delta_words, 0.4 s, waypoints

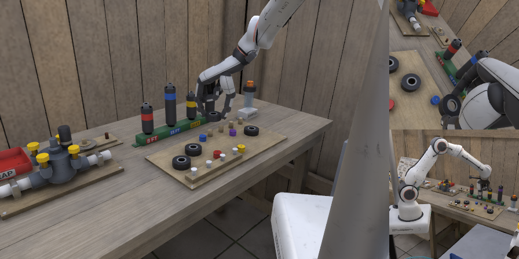R 64 331 876, 0 100 -1, -96 1 28, 27, tips 22 32 176, 21 100 178, 9 61 92, -14 58 83, -30 58 75. Base. Camera 1218, 0 41 91, 100 -1 0

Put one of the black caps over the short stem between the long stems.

R left 39 up 57 away 66 cw 15 close 14t501513498i502487497m500503497r499502497l500502497 B500500500
